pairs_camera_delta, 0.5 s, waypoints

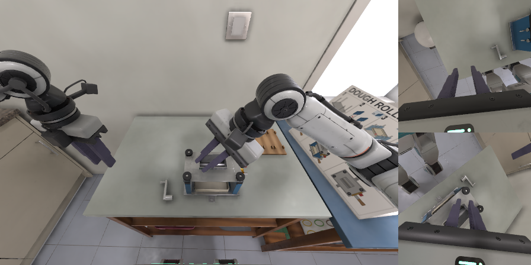R 12 92 395, -47 58 66, -60 -76 25, 22. L -290 85 402, 0 70 72, 98 14 -13, 37. Base. Head 0 46. Camera 526, 0 -70 -72

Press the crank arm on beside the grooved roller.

R: position x=-116 y=+42 z=-9 rotation rx=+19.1 ry=-4.6 rz=-31.4 | L: position x=+0 y=+0 z=+0 rotation rx=+0.0 ry=+0.1 rz=-0.1 | base forward=+0 left=+0 turn_left=+0.0 | head pan=-0.1 tilt=+0.0
